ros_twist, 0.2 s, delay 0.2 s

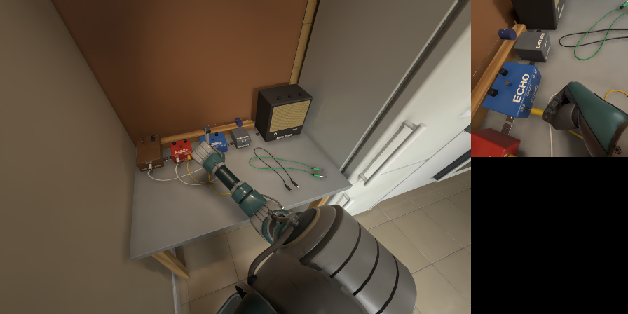R 599 -395 42, 70 0 -71, -43 -80 -42, 0, tips 14 42 125, 17 52 124, 6 44 68, -9 40 60, -21 40 54. Base. Head -46 47. Camera 107 -61 684, 47 -49 -74, -72 -69 0

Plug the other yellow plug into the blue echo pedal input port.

twist: {linear: {x: 0.012, y: -0.005, z: 0.005}, angular: {x: 0.00, y: 0.00, z: 0.00}}
gripper: {position: 0.000}
thumb: {thumb_x: 0.000, thumb_y: 0.000, thumb_z: 0.000}
index: {index_x: 0.000, index_y: 0.000, index_z: 0.000}
middle: {middle_x: 0.000, middle_y: 0.005, middle_z: 0.006}
ring: {ring_x: 0.004, ring_y: 0.001, ring_z: 0.009}
little: {little_x: 0.000, little_y: 0.000, little_z: 0.000}
cmd_vel: {linear: {x: 0.000, y: 0.000}, angular: {z: 0.00}}
head: {pan: 0.00, tilt: 0.00}
